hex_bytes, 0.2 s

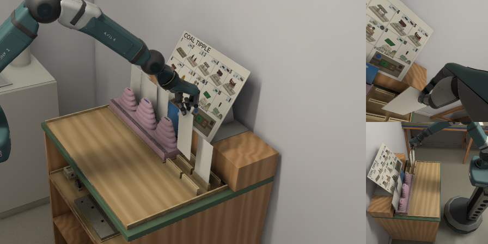R 76 862 1419, 7 100 4, 96 -8 25, 0, tips 15 38 125, 17 50 125, 7 44 66. Camera 1161, 4 54 84, 100 -7 0

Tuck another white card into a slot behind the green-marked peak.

9E67FB66980E85978EFFF8008008008008008008008017E2
